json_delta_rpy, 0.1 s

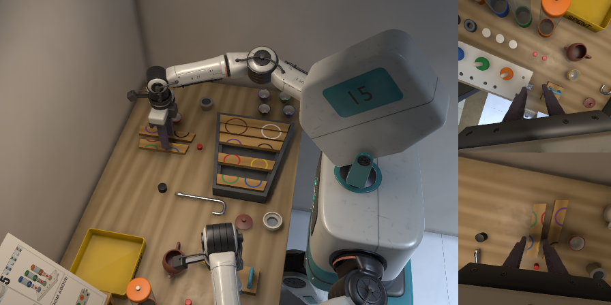R 620 -285 53, 0 0 -100, 2 -100 0, 45. L 330 220 138, 0 0 -100, 52 -86 0, 41. Base. Camera 231 609 1159, 13 -62 -78, -98 -19 -1

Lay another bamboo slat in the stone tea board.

{"right": {"position": {"x": -0.5, "y": -0.1, "z": -9.3}}}
